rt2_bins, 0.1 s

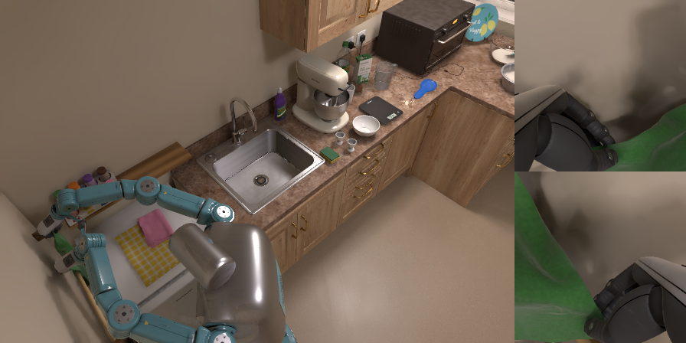R 735 -244 1189, 30 -33 -90, 80 60 5, 0, tips 15 40 123, 21 55 125, 4 55 125. L 625 -93 1190, 30 -36 -88, -80 -60 -3, 0, tips 16 -38 123, 21 -52 125, 5 -51 125. Base. Camera -107 588 2399, 1 -66 -75, -100 5 -6

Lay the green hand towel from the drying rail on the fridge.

0 128 128 131 128 128 128 254 128 128 128 128 128 128 128 128 128 128 128 131 128 128 128 255 128 127 128 128 128 128 128 128 128 128 128 128
